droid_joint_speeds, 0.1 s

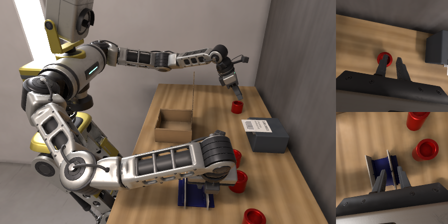R joints 65 44 -43 62 -94 102 -79, 536 -314 46, -2 43 -90, 100 4 0, 30. L joints 76 17 -54 58 -135 81 27, 686 159 92, 52 -3 -86, -5 -100 0, 24. Torso joints 346. Base. Camera 488 -749 533, -11 85 -51, 99 12 -2

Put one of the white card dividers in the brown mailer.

[-0.03, 0.00, 0.00, 0.02, 0.00, -0.03, 0.01, 0.73, 0.00, 0.00, 0.00, 0.00, 0.00, 0.00, 0.00, 0.78, 0.000, 0.000, 0.000, 0.00]
